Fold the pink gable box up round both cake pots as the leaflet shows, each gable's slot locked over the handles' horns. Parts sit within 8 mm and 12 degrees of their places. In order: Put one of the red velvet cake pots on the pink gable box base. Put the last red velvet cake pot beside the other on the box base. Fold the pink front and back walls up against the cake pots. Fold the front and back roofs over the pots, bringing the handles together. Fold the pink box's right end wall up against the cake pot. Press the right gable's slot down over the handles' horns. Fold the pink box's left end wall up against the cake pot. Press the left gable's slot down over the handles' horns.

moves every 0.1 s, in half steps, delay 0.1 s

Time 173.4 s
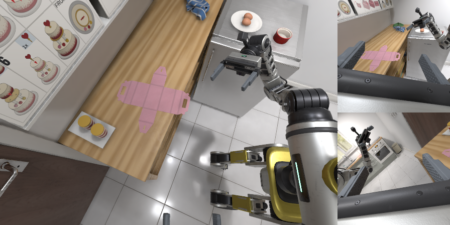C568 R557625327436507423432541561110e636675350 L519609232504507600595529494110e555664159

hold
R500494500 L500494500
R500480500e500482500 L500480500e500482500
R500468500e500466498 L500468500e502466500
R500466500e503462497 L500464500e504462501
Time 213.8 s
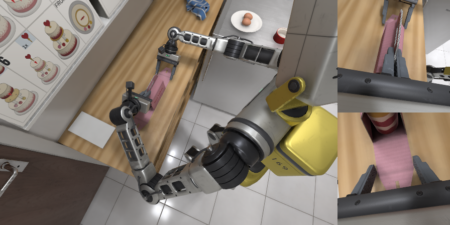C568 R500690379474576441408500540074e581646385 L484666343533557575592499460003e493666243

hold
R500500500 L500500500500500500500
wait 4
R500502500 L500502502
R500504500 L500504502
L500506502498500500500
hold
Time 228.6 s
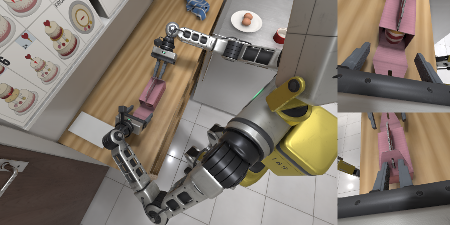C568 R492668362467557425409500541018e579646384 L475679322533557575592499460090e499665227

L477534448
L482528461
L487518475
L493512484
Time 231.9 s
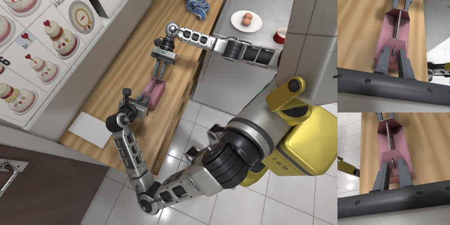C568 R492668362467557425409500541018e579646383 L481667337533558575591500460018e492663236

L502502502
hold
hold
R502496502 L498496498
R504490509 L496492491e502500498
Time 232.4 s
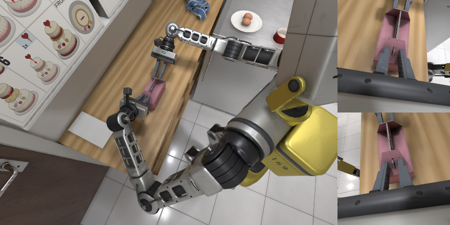C568 R492668362467557425409500541018e579646384 L481668337533558575591500460018e492663236

R508480520 L492482482
R512472527 L488472473
R516458537 L483458465
R517444541500500500505 L482446461500500500505
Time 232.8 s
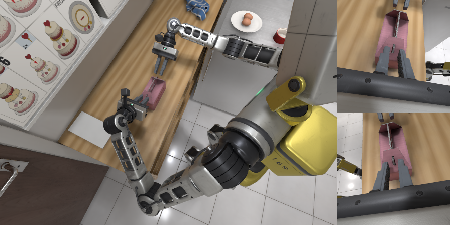C568 R494664366467557425409500541018e580644386 L479664333533558575591500460018e492661234

R517440541 L483440459
R518442537498500500540 L482440461500502500540
R512456527498500500540 L486454472500500500540
R508472518500500500517 L491474484500500500518
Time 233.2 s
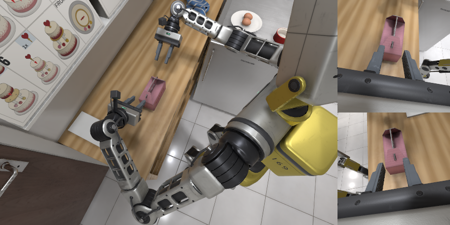C568 R498651375467557425409500541053e581637390 L476651325533558575591500459052e489655229

L497490493
R502496502
hold
L500500500
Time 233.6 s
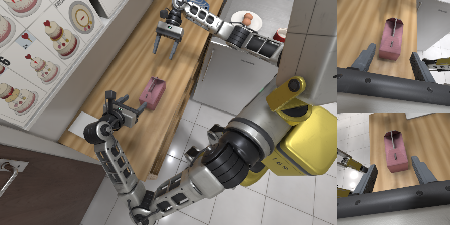C568 R499648377467557425409500541070e581635391 L475648322533558575591500459070e488653228

hold
hold
hold
hold
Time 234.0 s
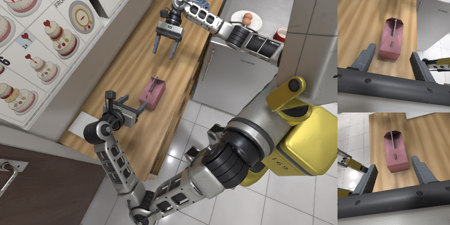C568 R499648377467557425409500541070e581635391 L475647322533558575591500459070e488653228

hold
hold
hold
hold
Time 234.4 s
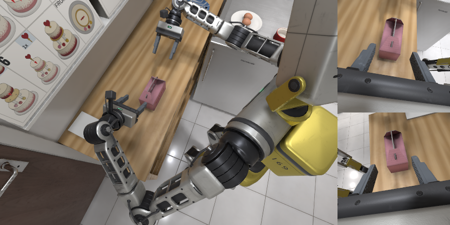C568 R499648377467557425409500541070e581635391 L475648322533558575591500459070e488653228

done
